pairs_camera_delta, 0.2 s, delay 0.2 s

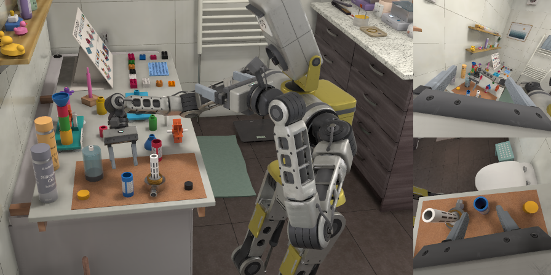R -275 89 1624, 17 98 -10, -95 13 -27, 62. L 30 -130 1144, -65 -34 68, 76 -32 57, 110. Base. Camera 1015, 2 -86 -51

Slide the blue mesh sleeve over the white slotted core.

R: position x=+3 y=+18 z=-3 rotation rx=+0.1 ry=+0.1 rz=+0.2 | L: position x=+0 y=+0 z=+0 | base forward=+0 left=+0 turn_left=+0.0
